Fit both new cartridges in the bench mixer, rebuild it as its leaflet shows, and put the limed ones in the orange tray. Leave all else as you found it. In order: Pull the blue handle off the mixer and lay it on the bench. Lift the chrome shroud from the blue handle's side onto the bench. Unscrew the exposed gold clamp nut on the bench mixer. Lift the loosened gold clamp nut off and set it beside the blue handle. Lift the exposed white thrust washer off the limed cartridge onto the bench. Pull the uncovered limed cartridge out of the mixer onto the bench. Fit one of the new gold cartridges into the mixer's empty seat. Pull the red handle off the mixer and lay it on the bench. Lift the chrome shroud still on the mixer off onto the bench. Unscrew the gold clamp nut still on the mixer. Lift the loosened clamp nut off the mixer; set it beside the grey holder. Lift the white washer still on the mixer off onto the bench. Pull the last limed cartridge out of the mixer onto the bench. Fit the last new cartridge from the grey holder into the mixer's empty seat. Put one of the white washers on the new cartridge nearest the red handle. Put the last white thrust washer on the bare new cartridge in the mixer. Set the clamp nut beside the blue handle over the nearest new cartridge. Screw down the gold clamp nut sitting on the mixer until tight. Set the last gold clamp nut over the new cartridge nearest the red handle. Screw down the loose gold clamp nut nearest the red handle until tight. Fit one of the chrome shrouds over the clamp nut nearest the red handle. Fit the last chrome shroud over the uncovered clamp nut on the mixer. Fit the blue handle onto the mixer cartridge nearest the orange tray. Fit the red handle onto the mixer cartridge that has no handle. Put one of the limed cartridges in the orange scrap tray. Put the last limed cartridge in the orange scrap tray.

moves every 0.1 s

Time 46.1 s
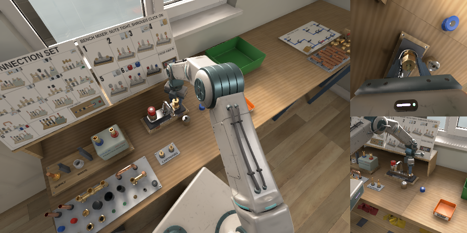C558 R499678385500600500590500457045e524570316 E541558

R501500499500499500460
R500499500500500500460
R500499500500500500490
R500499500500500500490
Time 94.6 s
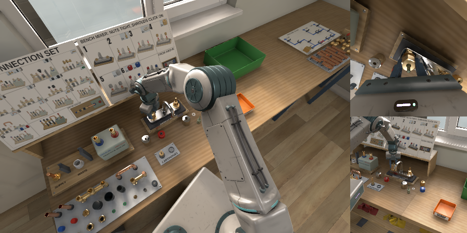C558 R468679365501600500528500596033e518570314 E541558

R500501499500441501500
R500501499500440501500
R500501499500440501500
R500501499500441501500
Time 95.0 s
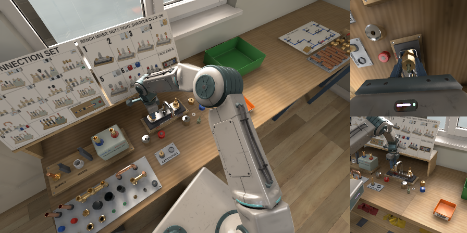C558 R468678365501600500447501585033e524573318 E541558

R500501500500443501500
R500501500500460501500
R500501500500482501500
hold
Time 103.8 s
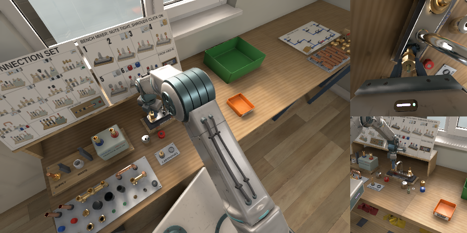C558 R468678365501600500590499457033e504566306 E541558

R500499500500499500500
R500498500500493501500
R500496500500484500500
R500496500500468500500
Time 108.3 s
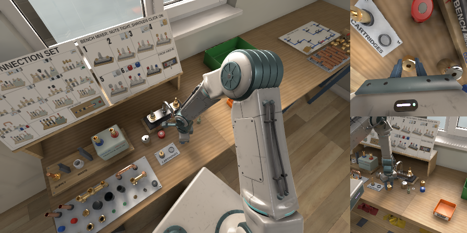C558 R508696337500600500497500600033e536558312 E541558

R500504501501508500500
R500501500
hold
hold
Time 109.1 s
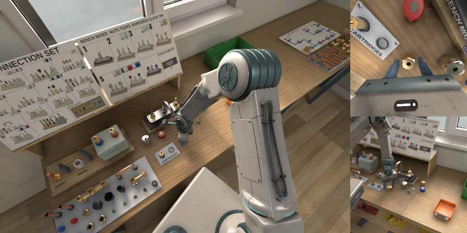C558 R508693337500600500509500600052e534557311 E541558

R499451501500513500500
R498446501499513500500
R493445505499514500500
R488446508500514500486
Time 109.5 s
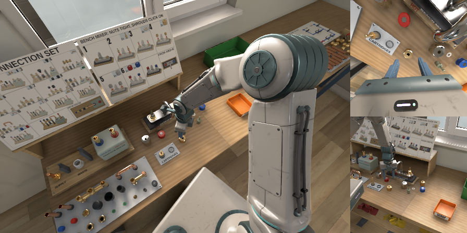C558 R506671338500600500528500596052e540543301 E541558

R480449514500513500500
R474454518499513500500
R466463523499513500500
R461472527500513500500
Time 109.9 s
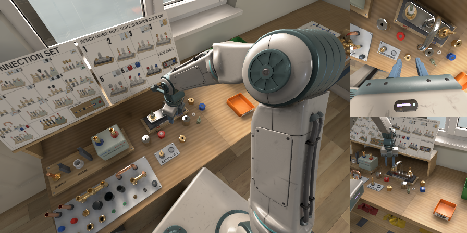C558 R494653346500600500545500589038e538538295 E541558

R457484529500513500500
R455495531500514500500
R455509530500514500500
R458520528500513500500
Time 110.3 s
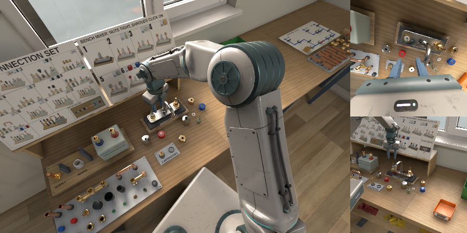C558 R476653359500600500562500579038e527546301 E541558

R467534523500513501500
R477543517501513501500
R488546509501513500500
R496541503501513500500
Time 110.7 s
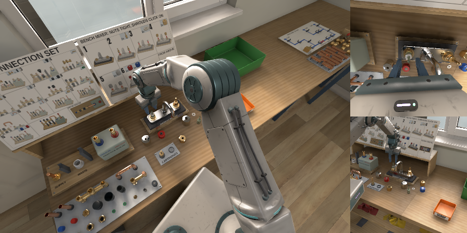C558 R468669365500600500575500566038e516561309 E541558

R500528500500513500500
R501515499500513501500
R500505500501508501500
R501502500501503500500
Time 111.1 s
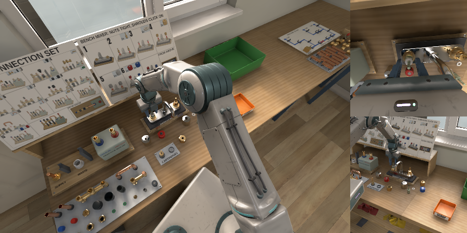C558 R468675365500600500584500554038e514565310 E541558

hold
hold
R500500499500500500462
hold
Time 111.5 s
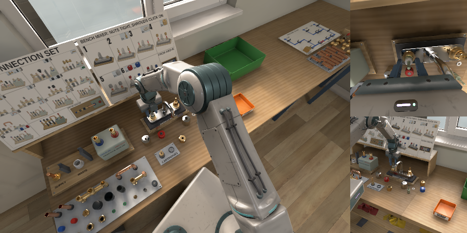C558 R468675365500600500584500554021e513565310 E541558

hold
hold
hold
hold
R501488500
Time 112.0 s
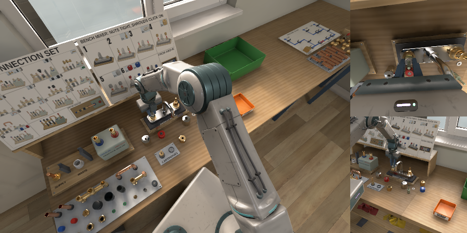C558 R468675364500600500584500554019e513565310 E541558

R501475500
R500460500
R503452499499500500500
R513451497
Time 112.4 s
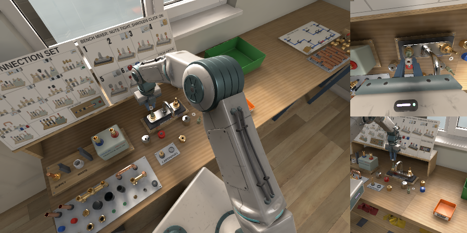C558 R469659364500600500584500554019e516558306 E541558

R526458492
R540472487
R549486485
R554501484
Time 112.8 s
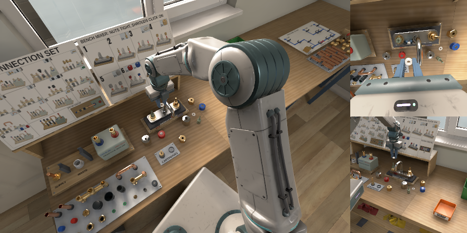C558 R485649359500600500584500554019e527545299 E541558

R553511484
R551520484
R548526485
R544533486
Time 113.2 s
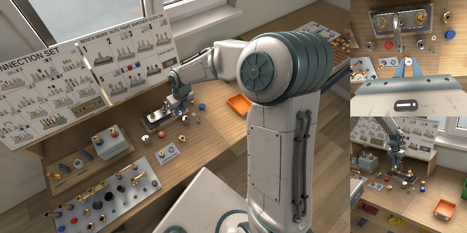C558 R506658353500600500584500554019e537540297 E541558

R540539487
R533545489
R527549492
R518553494
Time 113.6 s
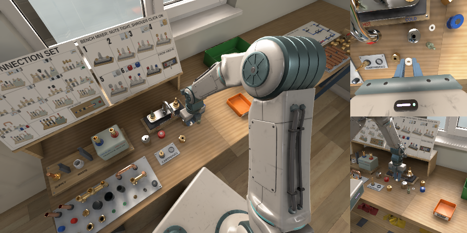C558 R518677349500600499584501554019e541545303 E541558

R511554496
R504550498
R502543499
R500529499
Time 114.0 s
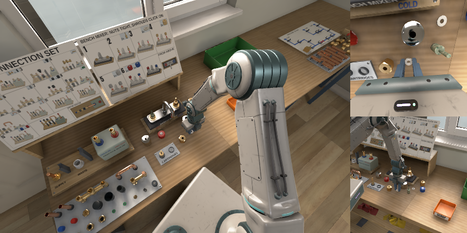C558 R520696348500600499584501554019e539558313 E541558

R500515500
R500505501
hold
hold
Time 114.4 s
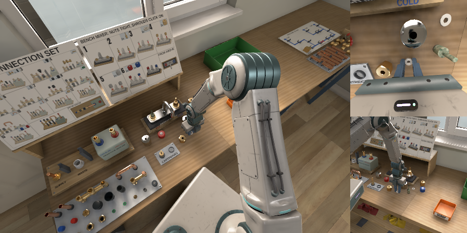C558 R520699348500600500584501554019e538561315 E541558

R500500500500500500519
hold
hold
R500499499
R500489499
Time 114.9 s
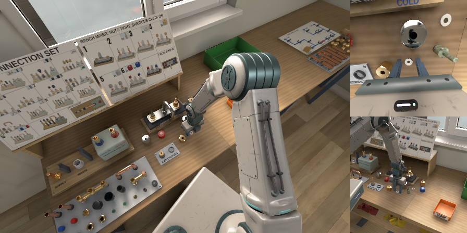C558 R520699348500600500584501554038e538561314 E541558

R500472500
R499455501
R496446502
R490443503
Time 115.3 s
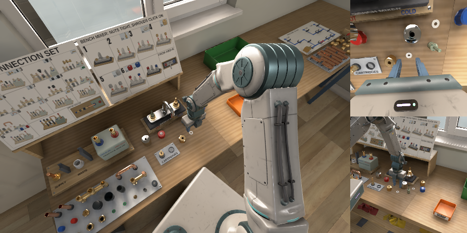C558 R520683348500600500584500554038e541550307 E541558

R482444506
R474448509500500500488
R467453511
R459459512
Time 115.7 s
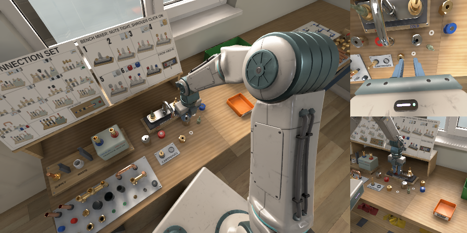C558 R510661351500600500584500554026e539540298 E541558

R454466514
R449476516
R446485517
R445497517
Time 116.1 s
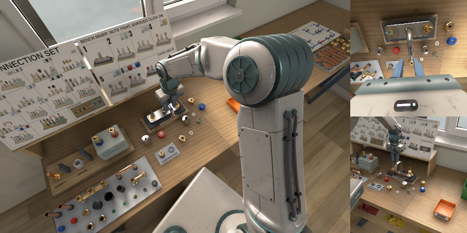C558 R490650358500600500584500554026e530542298 E541558

R447510516
R455524514
R465536511
R477541507
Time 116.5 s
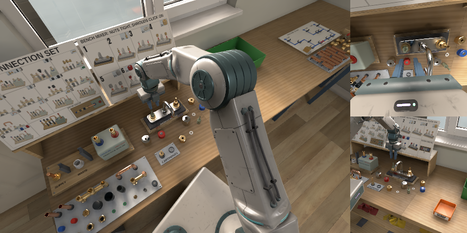C558 R471658364500600500584500554026e518555305 E541558

R489541503
R497534501
R500526500
R500516500
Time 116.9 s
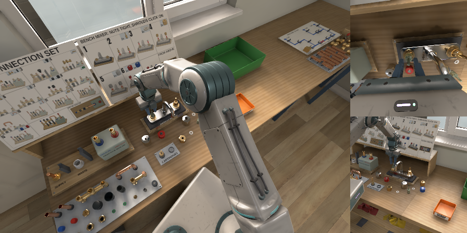C558 R468673365500600500584500554026e514564310 E541558

hold
hold
hold
hold
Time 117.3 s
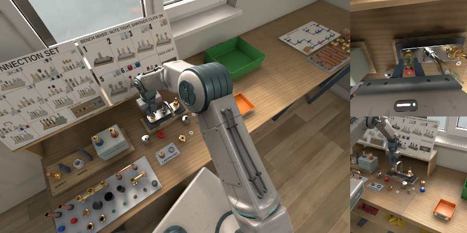C558 R468675365500600500584500554026e514565310 E541558

R501500500500500500474
hold
hold
hold
R500498500
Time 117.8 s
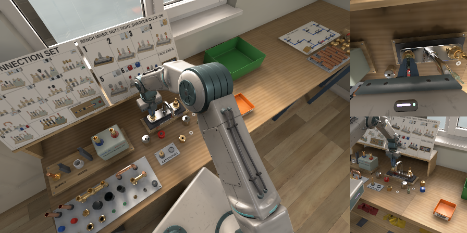C558 R468675365500600500584500554007e514565310 E541558

R500490500
R499480500
R499475499
R496477496
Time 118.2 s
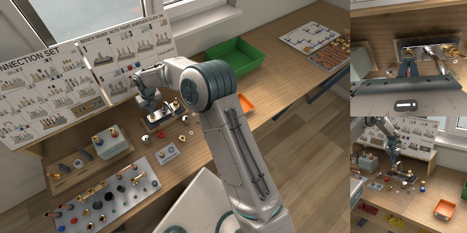C558 R468668365500600500584500554007e515562308 E541558

R487488489
R476501481
R470517475
R469527474
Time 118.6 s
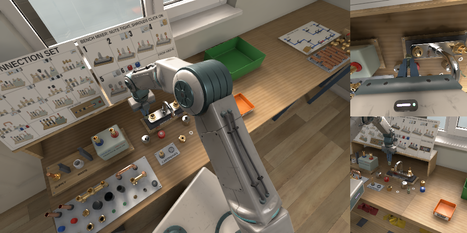C558 R460668358500600500584500554007e510561305 E541558

R473536477
R477539481
R485539487
R492533493
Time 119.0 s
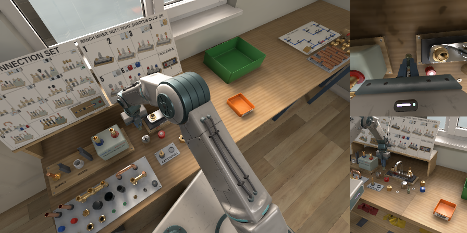C558 R450683350500600500584500554007e501569305 E541558

R498522497
R500511499
R500503500
R500501500
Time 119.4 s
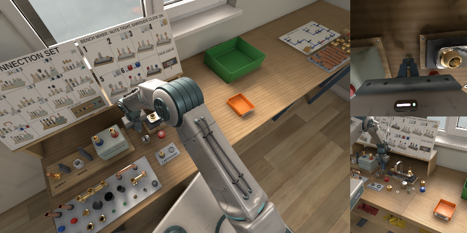C558 R449690350500600500584500554007e499573306 E541558

hold
hold
R500500499499499500519
hold
hold
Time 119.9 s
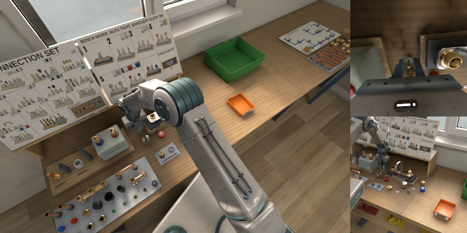C558 R449690349500600499584500555026e499574307 E541558

R501499500
R501497500
R501485500
R503473497
